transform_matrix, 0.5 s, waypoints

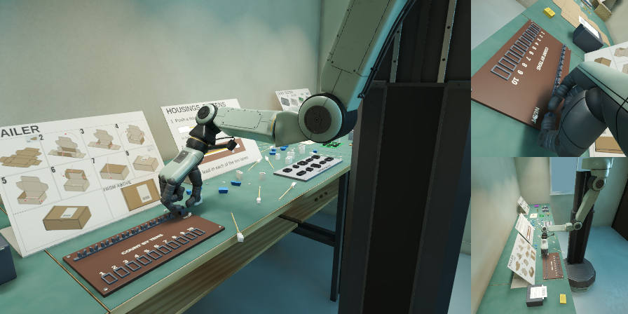R 205 -469 804, 0 0 -100, 99 -14 0, 5, tips 22 39 129, 24 74 131, 8 53 90, -14 49 80. Base. Camera 701 134 1157, -74 -62 -26, -64 77 -2
matrix: 0.138 0.990 -0.001 0.205 0.990 -0.138 -0.004 -0.469 -0.004 0.000 -1.000 0.804; gripper: 0.005; thumb: 0.022 0.039 0.129; index: 0.024 0.074 0.131; middle: 0.008 0.053 0.090; ring: -0.014 0.049 0.080
base: 0.000 0.000 0.000

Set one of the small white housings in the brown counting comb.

matrix: 0.147 0.989 -0.001 0.203 0.989 -0.147 -0.004 -0.467 -0.004 0.000 -1.000 0.815; index: 0.024 0.073 0.131
